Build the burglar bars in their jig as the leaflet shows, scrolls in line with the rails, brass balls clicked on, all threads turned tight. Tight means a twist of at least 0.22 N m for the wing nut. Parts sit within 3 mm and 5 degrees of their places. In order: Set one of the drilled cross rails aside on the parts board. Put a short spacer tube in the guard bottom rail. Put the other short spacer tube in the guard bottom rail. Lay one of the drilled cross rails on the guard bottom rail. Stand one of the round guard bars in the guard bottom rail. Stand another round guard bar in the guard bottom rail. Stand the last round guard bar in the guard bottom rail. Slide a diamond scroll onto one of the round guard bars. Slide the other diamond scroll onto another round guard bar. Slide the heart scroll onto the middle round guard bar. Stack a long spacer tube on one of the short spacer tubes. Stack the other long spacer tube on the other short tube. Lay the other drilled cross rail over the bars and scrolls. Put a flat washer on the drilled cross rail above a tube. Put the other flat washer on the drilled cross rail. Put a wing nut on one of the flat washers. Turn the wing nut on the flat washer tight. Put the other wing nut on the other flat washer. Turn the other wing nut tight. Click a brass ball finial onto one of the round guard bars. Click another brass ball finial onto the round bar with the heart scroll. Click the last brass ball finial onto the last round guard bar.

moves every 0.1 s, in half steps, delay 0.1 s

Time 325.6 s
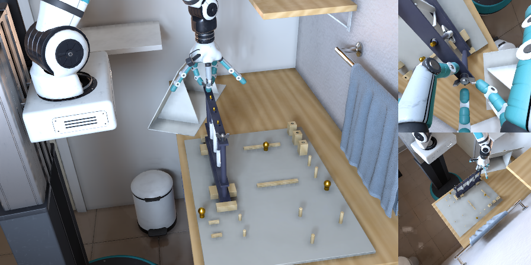C534 R499661561500600500469500595041t500472647i612463629m516523646r483523646l388463630e451520518

R500498498500398500500
R498498498502398500500
R498498496502398500500
R498498496500398498500
R498498498500398498500
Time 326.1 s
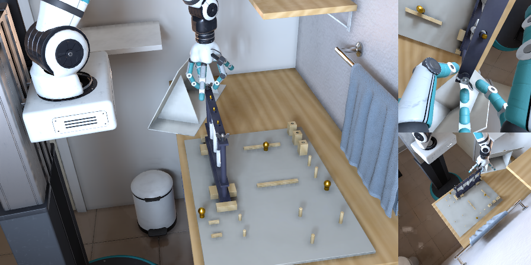C534 R499661561500600500404500527041t500472647i612463629m516523646r483523646l388463630e451519517

R498498498500398500500
R500498498500400500500
R500498498500426500500
R498498498500468500500
hold
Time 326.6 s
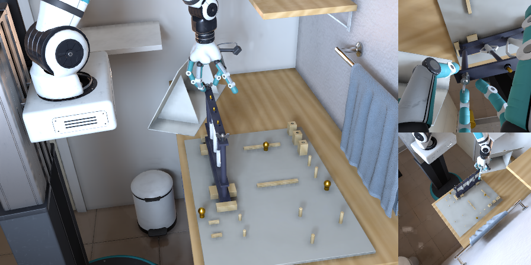C534 R499661562500600500415500448041t500472647i612463629m516523646r483523646l388463630e451520518

R498498496500500500500
hold
Rt500501499
Rt500505499m498498500r502497500
Rt500508500m496495500r504495500
Rt500510500m494492500r506492500
Rt500511500m494491500r507491500
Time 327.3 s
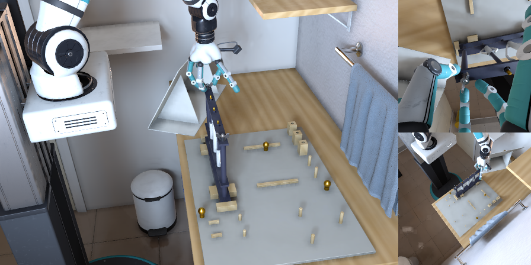C534 R499661561500600500415500447032t500477647i612463629m514520646r485520647l388463630e451520517

Rt500505500m493491500r504495500
Rt500505500m497496500r499501499
Rt500499500m497496500
Rt500504498i500500501m499498498r504493497
Rt500508495i496502504m496494496r508488495l503501502
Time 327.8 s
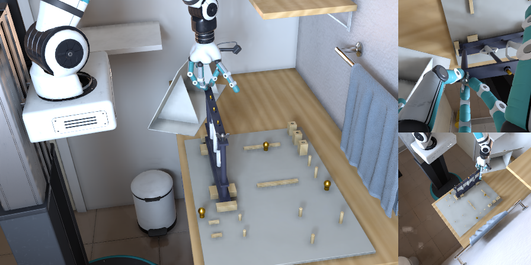C534 R499661561500600500415500447020t500485647i612463629m508512647r487519647l388463630e451520517

Rt500510495i494502505m496494495r509487495l506502505
R500496498502514500500t500508496i492503507m497495496r506490495l506502505
R500496498502536500500t500508496i494502505m497494496l506502505
R498496498500562500500t500508495i496501503m497493495r499495498l506502505
R498496500500586500500m497493496l506502505
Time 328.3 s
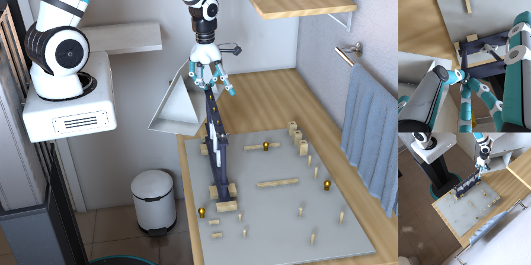C534 R499661561500600501406500465012t500487646i602467638m508512645r493513645l394466635e451520517

R498496500500598500500t500509495i498501501m497492496r499494498l506502504
R498496498500602500500t500510494m496491495r500493497l506502504
R498496498500602500500t501512493i498501501m495490494r501491497l505502503
R500496500500602500500t501512493i496501503l506502503
R500496500500602500500t501512493i495502503m496491495l505502503
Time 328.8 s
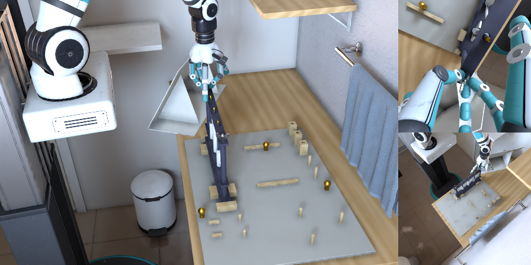C534 R499661561500600500416500555011t500487645i599468640m508510645r493513645l403468641e451520517

R500496500500602500500t501512493i496501502l505502503
R500498498500600500500t501513493i500500499l505502502
R500498498500600500500t501513493i499500500
R500496498500602500500t501513492i497501502
R500496498500602500500t501513492i495502503
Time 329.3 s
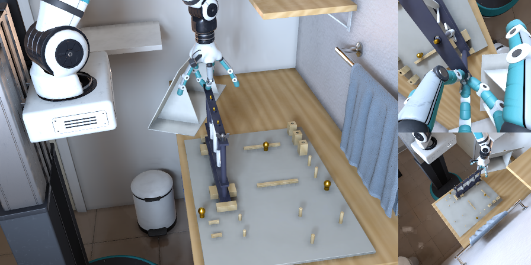C534 R499661561500600500497500600010t500487646i595469642m509509645r493512646l410471645e451520518

R500498498500602500500t502513492
R500498498500602498500t502513492i498500501
R498496498500602498500t502513492i499500500m496492495
R498498498502602500500t502513492l500500501
R500498498502602500500t502513492
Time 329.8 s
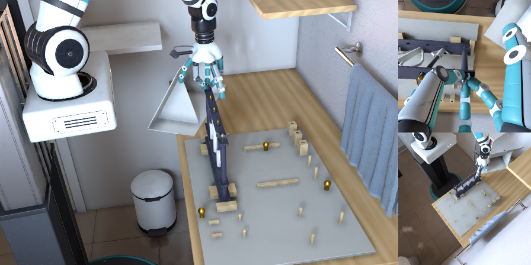C534 R499661562501600500581500558010t500487646i591470645m509509645r493512646l411471645e451520518

R500498496500602500500t502513492i499501500
R498498498500602500500t502513492l501500500
R498498498502602500500t502513492
R498498496502600500500t502513492
R498498496500600500500t502513492r501492496
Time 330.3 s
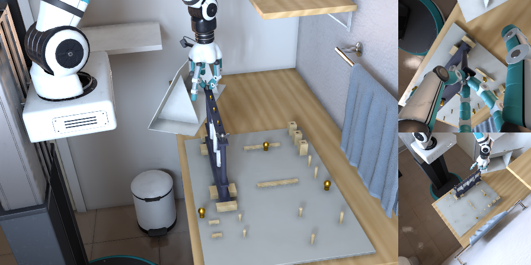C534 R499661562500600500594500465010t500488645i589472645m509509645r492512646l411471645e451520518

R498498496500602500500t502513492
R498498496500602500500t503513492m495493496
R498496496502602500500t503513491
R498496498502602500500t503513492
R498498498500602500500t503513492m495493495
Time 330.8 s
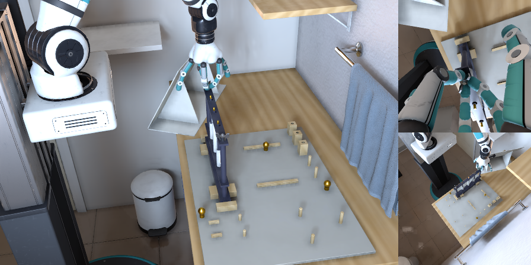C534 R499661561500600500524500403010t500488645i589472645m509509645r492512646l411471645e451520517

R498498498500602500500t503512492
R498498498500602500500t503512492
R498496498500588500500t503512492
R496496498500550500500t503512492
Rt503512492
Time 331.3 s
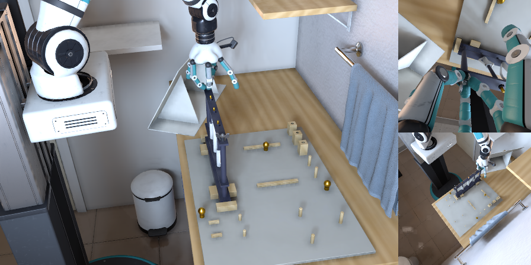C534 R499661561500600500441500419010t500488645i589472645m509509645r492513646l411471645e451520518

Rt503512492
Rt503512492
Rt502508495m497496497r501495497
R498496500502496500500t500502499m499499499r500499499
R498496500502492500500t500499500m500501500r500501500
R498496498500490500500r499500500
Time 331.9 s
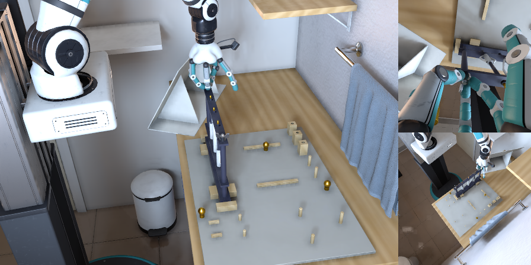C534 R499661561500600500441500419012t500487645i589472645m510510645r493514646l411471645e451520518

R498498498500486500500t500499500m500500499r499500500
R498498498500480500500m500501499r498501500
R498498498500466500500t500496499m502503499r497503500
R498498498502434500500t500491500i510497495m505508500r494506500l490497495
R500498498502408500500t500487501i513495492m507512501r493509501l487496492
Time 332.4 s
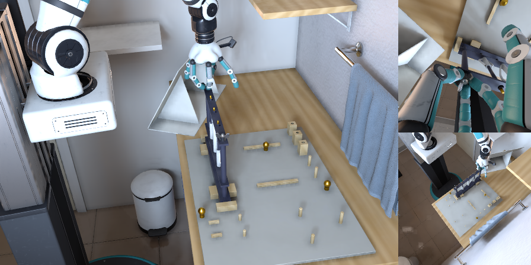C534 R499661562500600500470500405020t500482645i591471644m512513645r490516645l410471644e451520518

R500498496500400498500i516494490m506510502r494507501l485495490
R498498496500398498500i514495490m503506502l487496491
R498498498500398500500i511496491
R500498498500398500500i507498494r499501500l494498496
R500498498500398500500t500499500i504499496l495498495
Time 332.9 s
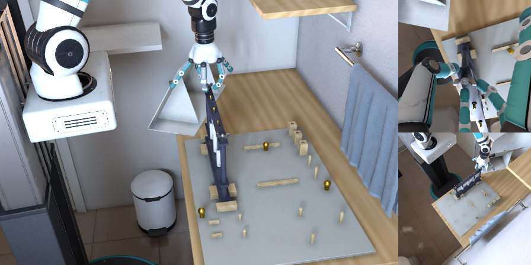C534 R499661561500600500562500421040t500472646i610464631m517523647r484523646l391465633e451520517

R498498498500398500500
R498498498500398500500l497499497
R498498498500398500500
R498498498500398500500l499500500
R498498496500398500500
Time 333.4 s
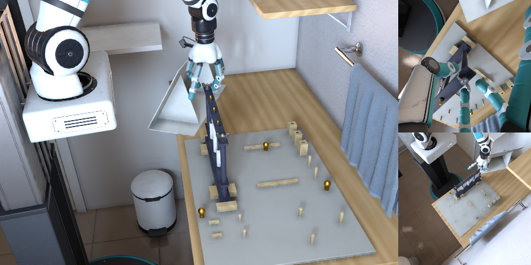C534 R499661562500600500600500507041t500471646i612464629m517523647r484523646l387463629e451520518

R498498496500398500500i500500501
R500498498500398500500
R500498498500398500500i501500500
R498498498500398498500
R498498498500398498500
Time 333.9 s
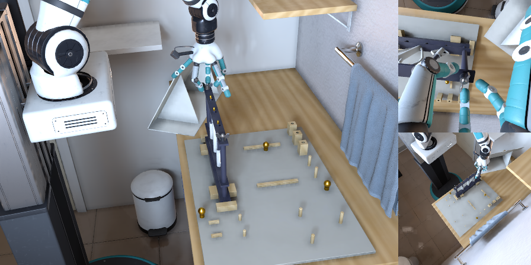C534 R499661561500600500549500587041t500471646i613464629m517523647r484523646l387464630e451520518

R498498498500398500500
R500498498500414500500
R500498498500454500500
R498498496500486500500
hold
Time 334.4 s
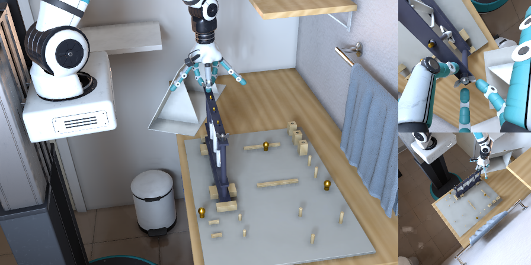C534 R499661561500600500491500600041t500471646i613464629m517523647r484523646l387464630e451520518

hold
Rt500502500m498497500r501498500
Rt500506500m496494500r503495500
Rt500509500m494492499r505492500
Rt500511500m493491499r507491500
Rt500511500m493491500r507490500
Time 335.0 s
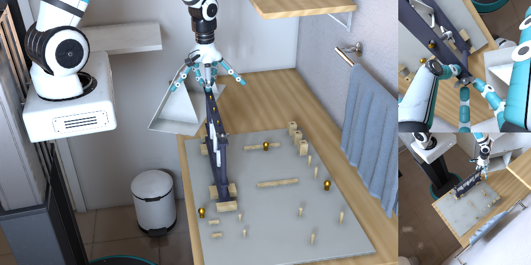C534 R499661561500600500492500600025t500480646i613464629m512516647r488517647l387464630e451520518

Rt500505500m497496500r503496500
Rt500505500m497496500r503495500
Rt500502498m498498498r502498498
Rt500506496i497500502m496495496r504495496l502501502
Rt500508495i493502506m495493495r505494495l506502506
R498498498500508500500i492502507m495493495l508502506
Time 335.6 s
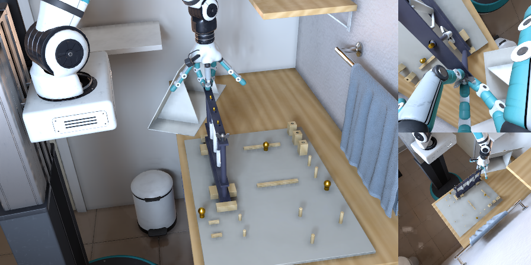C534 R499662561500600500492500600011t500486645i609465633m508511646r492511646l389464631e451520518

R498496498500530500500t500508496i493502505l507502506
R498496498500554500500i496501503l506502505
R498496498500580500500i497501502r503494497l506502504
R498496498502596500500t500509495i495502503m494493495r503493496
R498496498502600500500t500510494m493492494r504492495l503501502
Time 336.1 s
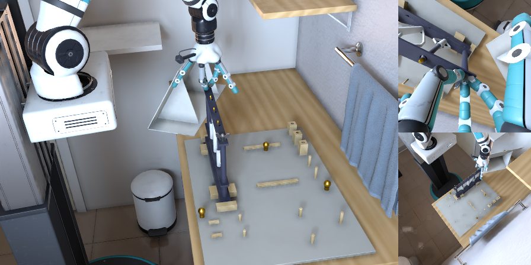C534 R499662561500600500548500588011t500487646i600467639m509510646r493511646l400468640e451520518

R500496498500602500500t500512493i496502503m492491493r505491494l506502503
R500496498500602500500i495502503l507502504
R498496498500602500500l506502503
R498496498500602500500i498500501m492491494l505502503
R498496498500602500500i499500500l504501502
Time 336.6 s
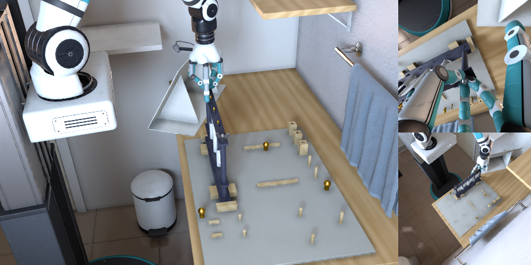C534 R499662561500600500600500509010t500487645i594470643m508510646r493511646l407470643e451520518

R498496498502602500500i499500500l504501502
R498496498502602500500
R498496498500602500500i497501501m492491493
R500496498500602500500
R498496498500602500500i497501501
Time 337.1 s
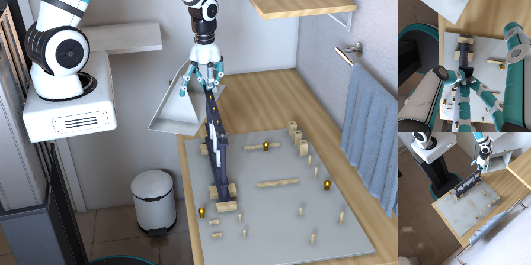C534 R499662561500600500564500423010t500487645i591471644m508511646r493511646l410471645e451520518

R498496498500602500500
R498496498500602500500
R498496498500602500500
R498496498500602500500
R500496498500602500500
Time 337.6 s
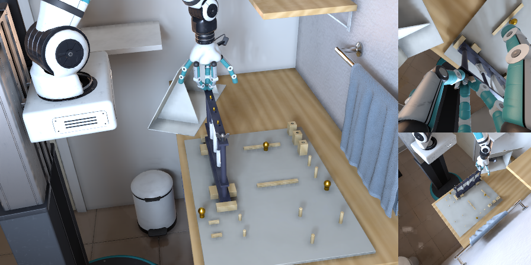C534 R499662561500600500472500404010t500487645i589471645m508511646r493511646l410471645e451520518

R500496498500582498500
R498496498500540498500
R498496498502510500500
Rm491492493r503489494
R498496498500500500500
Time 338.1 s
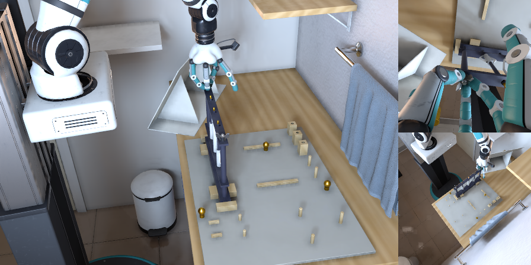C534 R499662561500600501438500421010t500487645i589471645m508510646r494512646l410471645e451520517

hold
hold
R498496500500496500500t500506497m495496497r501493497
R498496500500494500500t500501500m499500500r500499500
R498496498500492500500t500499500m500501500r500501500
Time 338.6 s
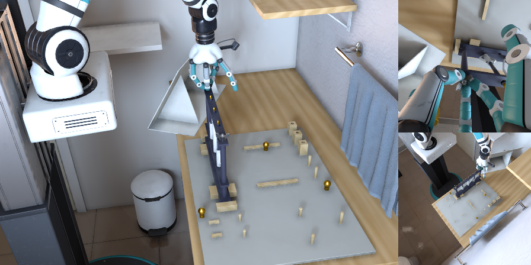C534 R499662561500600500440500420011t500487646i589471645m509511646r494513646l410471645e451520518

R498498498500488500500
R498498498500482500500t500499499m500500499r499500499
R498498498500470500500t500499499m500500499r499500499
R498498498500440500500t500495499m502503499r496503499
R498498498500412500500t500491500i511496494m505508499r494506500l489496494
